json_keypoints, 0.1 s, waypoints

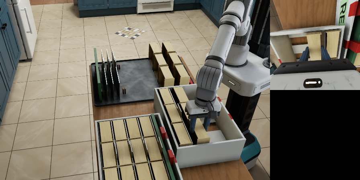R 633 352 131, 1 0 -100, 93 -38 1, 39. Base. Camera 1212 848 876, -41 -67 -62, -85 53 0
{"arm": {"points": [631.2, 352.0, 251.4, 605.5, 362.7, 131.0, 660.3, 340.5, 131.8]}, "base": [0.0, 0.0, 0.000]}

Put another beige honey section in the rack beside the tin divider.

{"arm": {"points": [632.5, 351.7, 236.6, 602.8, 363.8, 116.5, 663.1, 339.3, 116.7]}, "base": [-0.7, 0.0, 0.000]}
